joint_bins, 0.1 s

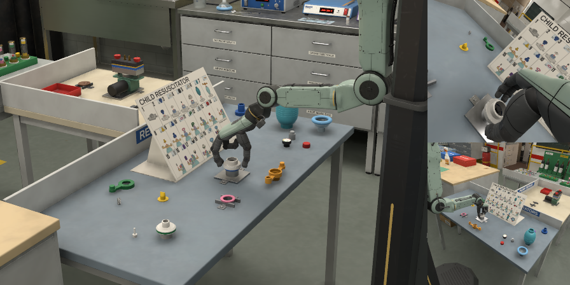R joints -13 -11 93 12 -47 -20, 463 142 55, -1 0 -100, 88 47 -1, 63, tips 20 15 149, 31 97 150, 8 97 150, -13 48 79. Torso joints 802. Base. Camera -915 1670 994, 64 -67 -39, -73 -68 -2

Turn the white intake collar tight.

133 131 126 142 120 102 140 128 128 128 128 128 128 128 128 128 128 128 128 128 128 128 128
